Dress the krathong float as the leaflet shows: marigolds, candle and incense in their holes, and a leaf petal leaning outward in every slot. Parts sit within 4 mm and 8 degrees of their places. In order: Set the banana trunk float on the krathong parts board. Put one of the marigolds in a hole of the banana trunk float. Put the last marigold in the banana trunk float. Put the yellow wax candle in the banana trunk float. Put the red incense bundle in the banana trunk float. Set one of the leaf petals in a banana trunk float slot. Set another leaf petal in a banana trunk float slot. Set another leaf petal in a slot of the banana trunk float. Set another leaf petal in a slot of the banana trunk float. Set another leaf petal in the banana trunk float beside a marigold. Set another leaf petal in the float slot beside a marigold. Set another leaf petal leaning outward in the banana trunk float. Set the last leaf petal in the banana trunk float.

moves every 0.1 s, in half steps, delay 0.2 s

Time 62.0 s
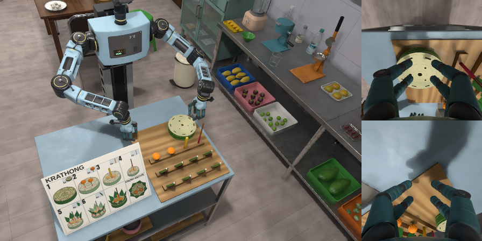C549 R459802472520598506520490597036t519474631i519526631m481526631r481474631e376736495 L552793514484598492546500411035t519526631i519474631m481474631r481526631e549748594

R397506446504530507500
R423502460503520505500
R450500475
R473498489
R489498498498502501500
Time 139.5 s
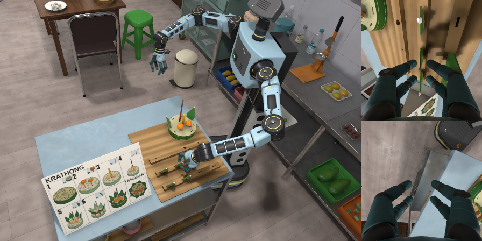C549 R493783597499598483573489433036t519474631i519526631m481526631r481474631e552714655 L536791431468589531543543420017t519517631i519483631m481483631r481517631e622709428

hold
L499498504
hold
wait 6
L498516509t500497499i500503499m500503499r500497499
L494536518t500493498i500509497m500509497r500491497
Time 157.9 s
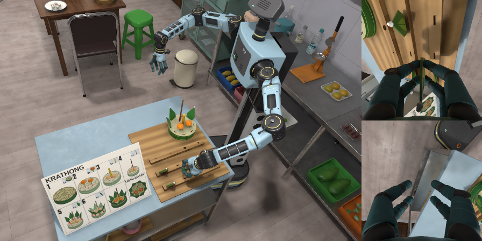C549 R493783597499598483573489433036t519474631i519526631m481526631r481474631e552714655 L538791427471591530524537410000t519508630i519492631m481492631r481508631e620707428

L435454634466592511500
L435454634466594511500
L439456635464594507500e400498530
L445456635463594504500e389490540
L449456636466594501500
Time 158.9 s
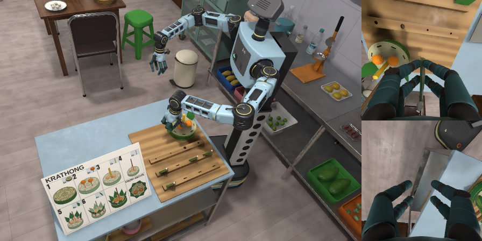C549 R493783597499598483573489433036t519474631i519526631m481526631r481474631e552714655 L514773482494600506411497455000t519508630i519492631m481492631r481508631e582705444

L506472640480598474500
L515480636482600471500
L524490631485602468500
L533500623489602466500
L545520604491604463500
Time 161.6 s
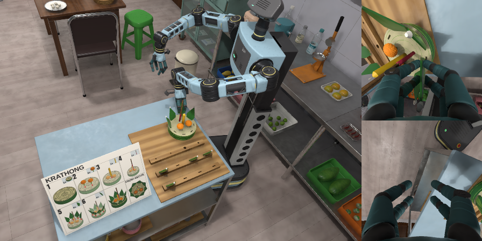C549 R493783598499598483573489433036t519474631i519526631m481526631r481474631e552714655 L533795527519591464489538592000t519508630i519492631m481492631r481508631e560716486

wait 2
L501502498
L501506498502504501500
L501510498
L504512498
L504512498
L504514498
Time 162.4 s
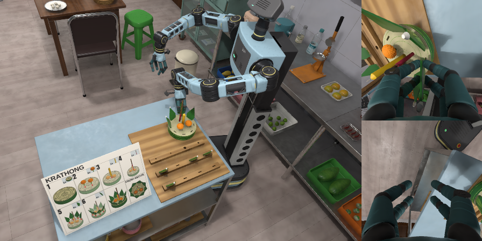C549 R493783598499598483573489433036t519474631i519526631m481526631r481474631e552714655 L533796527518592464490538592000t519508630i519492631m481492631r481508631e560716486

L501514498
L501514498
L501514498
L502514497
L504514498
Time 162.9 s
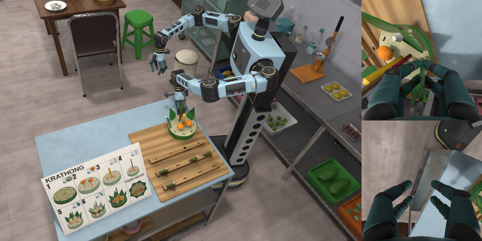C549 R493783598499598483573489433036t519474631i519526631m481526631r481474631e552714655 L533799527518592464490538592000t519508630i519492631m481492631r481508631e561718487

L504514498
L503510500
L501506498
hold
hold
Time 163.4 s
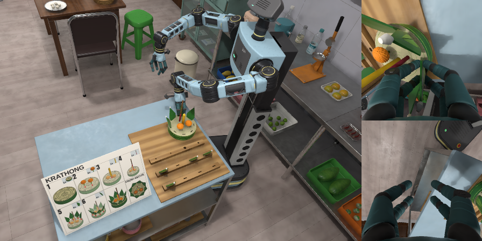C549 R493783598499598483573489433036t519474631i519526631m481526631r481474631e552714655 L533802527518592464490538592000t519508630i519492631m481492631r481508631e561719488

Lt500487493i500522487m500524486
Lt500494498i500511495m500512495r500489495
Lt500501500i500499500m500499500r500501500
Lt500502500i500498500m500498500r500502500
Lt500504500i500496500m500496500r500504500
Lt500507500i500493500m500492500r500507500
Lt500507501i500493500m500492500r500507500
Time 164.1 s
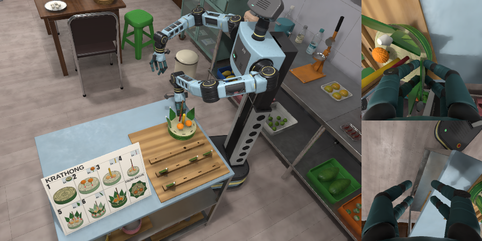C549 R493783598499598483573489433036t519474631i519526631m481526631r481474631e552714655 L533802527518592464490538592006t519511630i519489631m481490631r481511631e561719488

Lt500503501i500495500m500495500r500505500
Li500498500r500502500
L503488502
L501472508
L499452517t500501500
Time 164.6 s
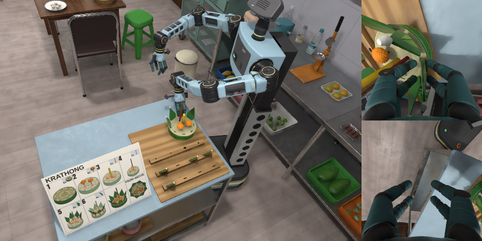C549 R493783598499598483573489433036t519474631i519526631m481526631r481474631e552714655 L533802527518592464490538592017t519517631i519483631m481483631r481517631e561719488

L499436524
L503424528502498501500
L510414529502496504500
L529416518507490508500
L550424504511484511500
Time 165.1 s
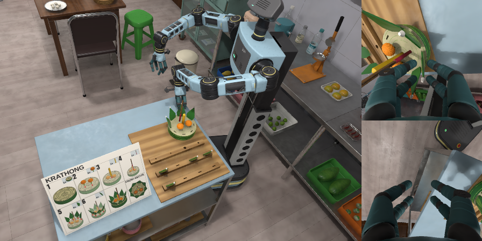C549 R493783598499598483573489433036t519474631i519526631m481526631r481474631e552714655 L533789532517592465489537592018t519517631i519483631m481483631r481517631e559713488

L568440472517478514500
L578458440523476513500
L577472406527478508500e558478349
L564480380528482504500
L551486362528486500500
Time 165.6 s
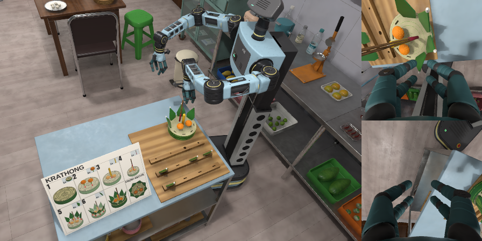C549 R493783598499598482573489433036t519474631i519526631m481526631r481474631e552714655 L545777527512597479474523594018t519517631i519483631m481483631r481517631e564707468

L537492350528490497500
L526496342529494495500
L516500334531496494500
L513504329532496495500
L508510328534494496500
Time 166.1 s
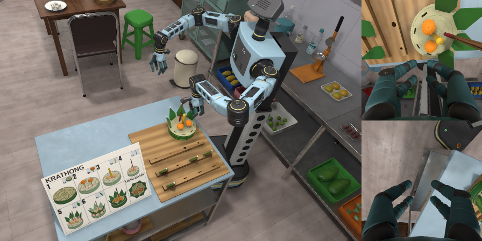C549 R493783598499598483573489433036t519474631i519526631m481526631r481474631e552714655 L552775497513599501467503594018t519517631i519483631m481483631r481517631e591704437

L508516328535492497500
L504522330538490500500
L503528334539490503500
L506534341539488505500
L505542361537488509500
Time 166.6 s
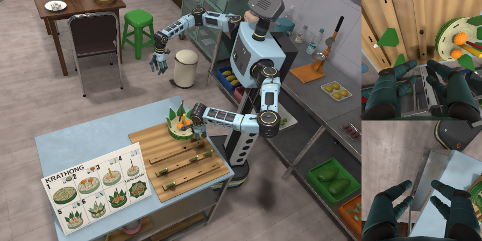C549 R493783597498598483573489433036t519474631i519526631m481526631r481474631e552714655 L553779462514595529462478590018t519517631i519483631m481483631r481517631e617704428

L507548388531490509500
L504550427522492507500
L501548463512496504500
L500538490
hold
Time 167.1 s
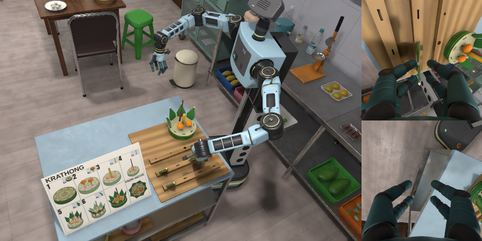C549 R493783597498598483573489433036t519474631i519526631m481526631r481474631e552714655 L554788441507586550457458580018t519517631i519483631m481483631r481517631e618707428

L502508504499500502500
hold
hold
hold
L500498503
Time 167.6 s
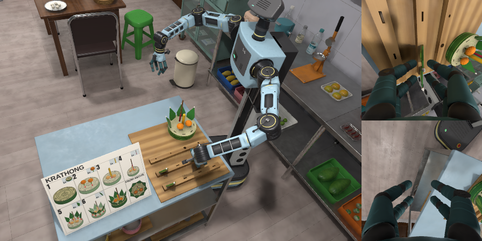C549 R493783597499598483573489433036t519474631i519526631m481526631r481474631e552714655 L554791441507586550458457580018t519517631i519483631m481483631r481517631e617708429

hold
L498498506
hold
hold
hold
hold
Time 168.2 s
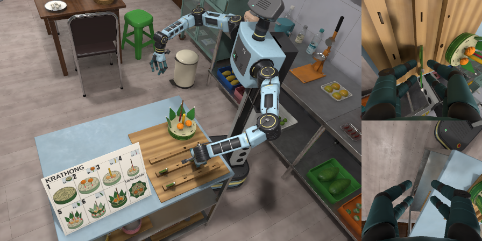C549 R493783597499598483573489433036t519474631i519526631m481526631r481474631e552714655 L553791441507586550458457580018t519517631i519483631m481483631r481517631e616708429

L503498502
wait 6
L503498500
hold
hold
L500518510t500497499i500503499m500504499r500497499e483500502
L496538518t500493497i500510496m500511496r500490496
L493558528t500497499i500504499m500505499r500496499
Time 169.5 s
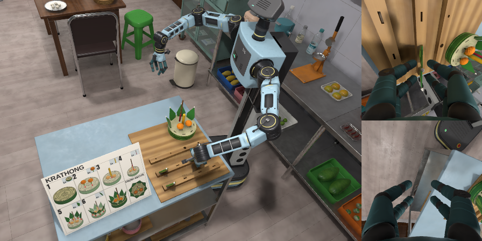C549 R493783597499598483573489433036t519474631i519526631m481526631r481474631e552714655 L554792441507586550458457580017t519517631i519483631m481483631r481517631e616708429

L491568531t500494498i500510497m500510496r500490497
L492566532t500501501i500500501m500500501r500500501
L493554528t500496499i500506498m500507498r500494498
L498534519t500503502i500494503m500493503r500506503
Li500493503m500492503r500507503
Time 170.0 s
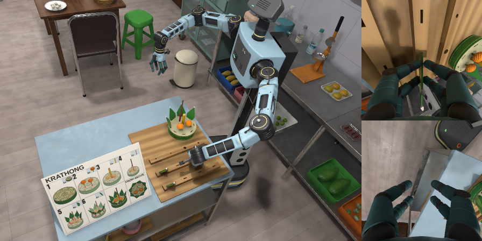C549 R493783597499598483573489433036t519474631i519526631m481526631r481474631e552714655 L552804447507586550458457580004t519511630i519491629m481492629r481510629e610712431

Lt500504502i500492503m500491503r500507503
Li500496501m500496501r500503501
Lt500501500i500499500m500500499r500500499
Lm500501499r500499499
Lt500494500i500506500m500506500r500494500
Lm500505500r500495500
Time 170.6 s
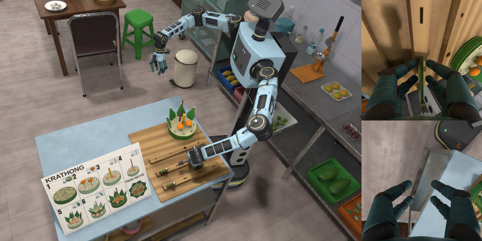C549 R493783597499598483573489433036t519474631i519526631m481526631r481474631e552714655 L551807448507586550458457580014t519515631i519485631m481485631r481515631e609713431

Lt500494500i500506500m500505500r500495500
Lt500494500i500506500m500506500r500494500
Lt500499499i500501499m500505500
Lt500497498i500504498m500502499r500498499
Lt500491496i500514494m500511495r500489495
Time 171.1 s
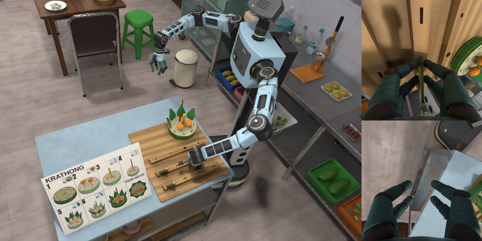C549 R493783597499598483573489433036t519474631i519526631m481526631r481474631e552714655 L551806448507586550458457580004t519509632i519489632m481491632r481509632e609713431

Lt500485493i500522489m500520489r500480489
Lt500482491i500527485m500525485r500475485
hold
hold
Lr500477486
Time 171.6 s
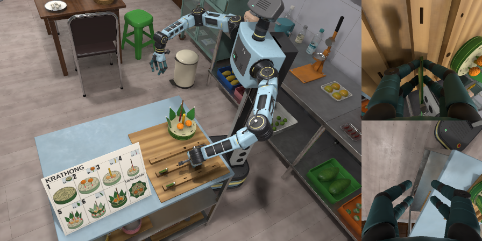C549 R493783597499598483573489433036t519474631i519526631m481526631r481474631e552714655 L551807448507587550458457580001t519508631i519491631m481492631r481508631e609713431

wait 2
L503482500
L503466500
L503448500
L505440507502498501500
L506438531501492498500
L509442563502484497500
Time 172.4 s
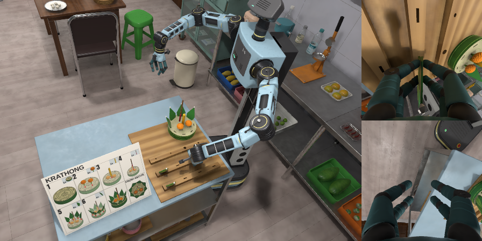C549 R493783597499598483573489433036t519474631i519526631m481526631r481474631e552714655 L552800448506587550457457580001t519508631i519491631m481492631r481508631e612710430

L508450609501474496500
L510462643499464494500
L505472665497456495500
L500482668495454493500
L498498654495458496500e465504506
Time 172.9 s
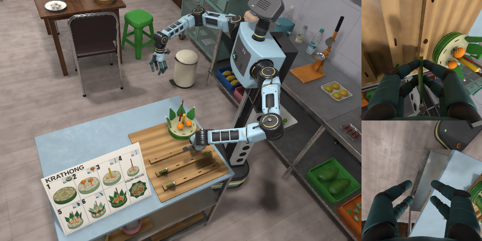C549 R493783597499598483573489433036t519474631i519526631m481526631r481474631e552714655 L552791469499587549442460571001t519507631i519491631m481492631r481508631e620707428

L498512631497468500500
L501526592500480503500
L503532558502490501500
L503526528
L504514511500498500500
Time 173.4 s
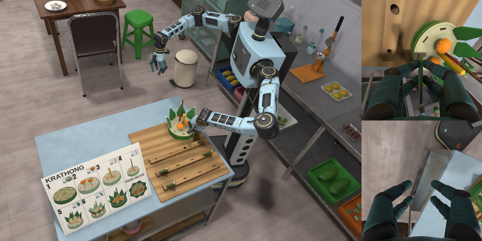C549 R493783597499598483573489433036t519474631i519526631m481526631r481474631e552714655 L551793494490589545428462558001t519507631i519491631m481492631r481508631e613708429

hold
hold
hold
hold
hold
hold
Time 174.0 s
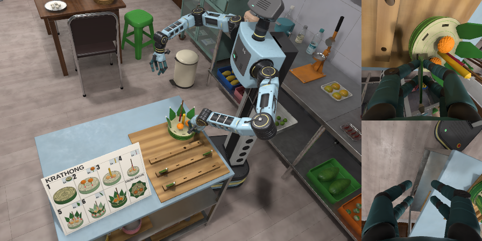C549 R493783597499598483573489433036t519474631i519526631m481526631r481474631e552714655 L552795495490589545427462557001t519507631i519491631m481492631r481508631e611709430

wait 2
L500502500497500498500
L500506500494502498500
L499510502494502498500
L502512501
L502514501
L503514500
L503514500
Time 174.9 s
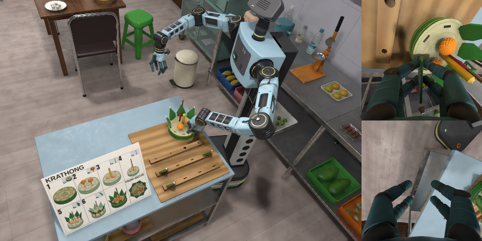C549 R493783597499598483573489433036t519474631i519526631m481526631r481474631e552714655 L551797495491590543427465559001t519507631i519491631m481492631r481508631e609710430

L502514501
L502514501
L502514501
L503514500
L503512500
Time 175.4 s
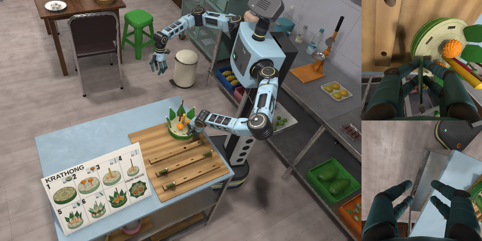C549 R493783597499598483573489433036t519474631i519526631m481526631r481474631e552714655 L551800495491590543427465559001t519507631i519491631m481492631r481508631e608711431

hold
L502504501
hold
hold
Lt500485492m500523486r500478487
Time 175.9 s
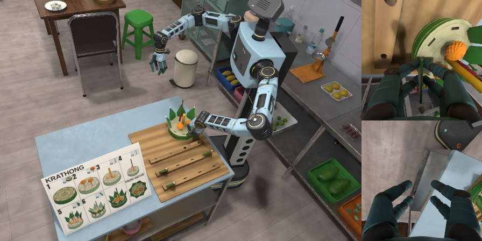C549 R493783597499598483573489433036t519474631i519526631m481526631r481474631e552714655 L551802495491590543427465559001t519507631i519491631m481492631r481508631e608712431

Lt500493497i500513494m500512494r500489495
Lt500501500i500499500m500499500r500501500
Lt500502500i500498500m500498500r500502500
Lt500504500i500496500m500496500r500504500
Lt500508500i500493500m500492500r500508500
Lt500508500i500493500m500492500r500508500
Lt500505500i500496499m500495500r500505500
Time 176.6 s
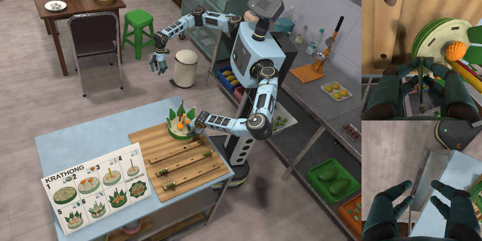C549 R493783597499598483573489433036t519474631i519526631m481526631r481474631e552714655 L551802495491590543427465559010t519513631i519486632m481488631r481512631e608712431

Lt500501500i500499499
L505488497
L509472492
L513452487
L516438482
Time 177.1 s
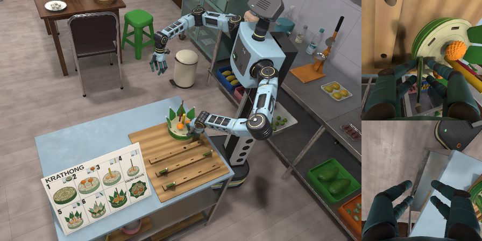C549 R493783597499598483573489433036t519474631i519526631m481526631r481474631e552714655 L552801494491590543427465559018t519517631i519483631m481483631r481517631e609711431

L520428475500494497500
L519426466501484493500
L514432453501462488500
L507444439504440482500
L494460427506418479500
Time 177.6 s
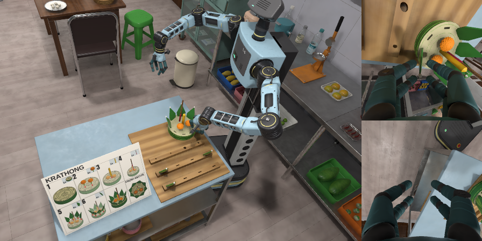C549 R493783597499598483573489433036t519474631i519526631m481526631r481474631e552714655 L555787489490590542422467552018t519517631i519483631m481483631r481517631e620706428

L482474417510406475500
L465488409513400474500
L452496403514398473500
L443500401517398472500
L441502400518398471500
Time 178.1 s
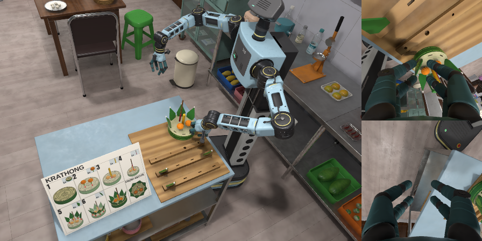C549 R493783597499598483573489433036t519474631i519526631m481526631r481474631e552714655 L550781471479590538402481491018t519517631i519483631m481483631r481517631e629703428

L441502400520398472500
L443502401520398472500
L443504401521398473500
L444506403524398476500e462500500
L445510405526396477500
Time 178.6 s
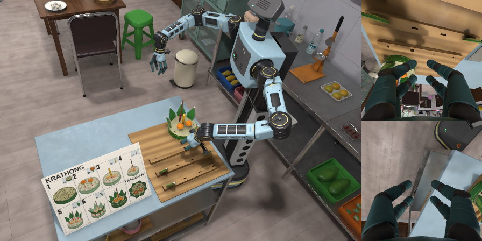C549 R493783597498598483573489433036t519474631i519526631m481526631r481474631e552714655 L538782450472590533433506426018t519517631i519483631m481483631r481517631e625704428

L445512408526396480500
L444516413528398484500
L443520417528400487500
L446522427529408490500
L450526438526420493500
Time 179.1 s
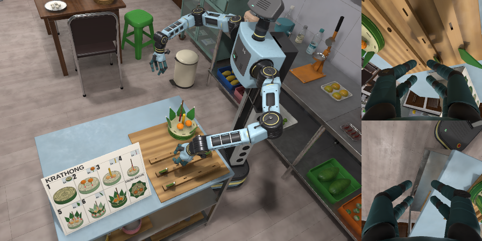C549 R493783597498598483573489433036t519474631i519526631m481526631r481474631e552714655 L526785431463589527501530405018t519517631i519483631m481483631r481517631e616705429

L461526456521438496500
L471528475514458498500
L483522489506476499500
hold
L497504500500496500500
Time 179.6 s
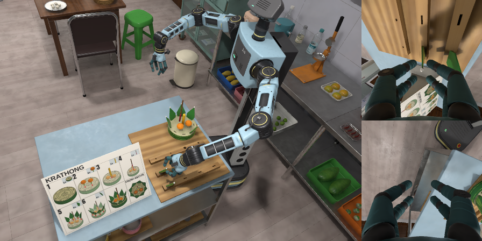C549 R493783597499598483573489433036t519474631i519526631m481526631r481474631e552714655 L517791421455586523541543420018t519517631i519483631m481483631r481517631e608709431

hold
hold
hold
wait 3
L497516510t500498499i500503499m500504499r500497499
L492536517t500492497i500511496m500512496r500489496
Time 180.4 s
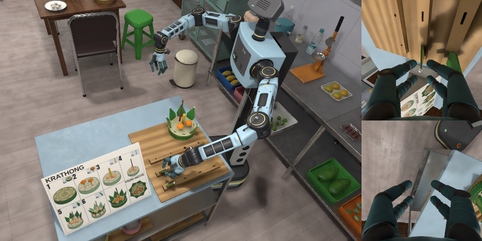C549 R493783597499598483573489433036t519474631i519526631m481526631r481474631e552714655 L517791421455586522543543420018t519517631i519483631m481483631r481517631e607709431

L485558526t500497499i500504499m500504499r500496499
L482568529t500493498i500511496m500511496r500489496
L483566528t500501501i500499501m500500501r500501501
L487554523499500502500t500496499i500506498m500507498r500493498
L493534515t500504502i500493503m500493503r500507503
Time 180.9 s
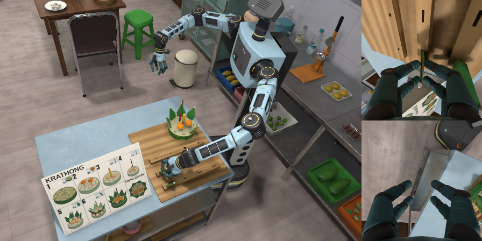C549 R493783597499598483573489433036t519474631i519526631m481526631r481474631e552714655 L513802426455586523543543420002t519510629i519491628m481492628r481508628e601715434

Lt500504502i500493504m500492503r500507503
Lt500505502i500492504m500491503r500508503
Lt500502501i500497501m500497501r500503501
Li500500499
Li500501499m500502499r500499500
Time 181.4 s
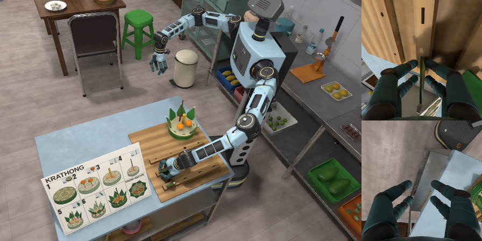C549 R493783597499598483573489433036t519474631i519526631m481526631r481474631e552714655 L512807427455586522542543420015t519515631i519484632m481484632r481516631e599718436

hold
Lt500494500i500505500m500506500r500494500
hold
Lt500494500i500505500m500505500r500494500
Lt500494500i500505500m500506500r500494500
Lt500499500i500501500m500504500r500494500
Lt500493497i500510496m500510496r500491496
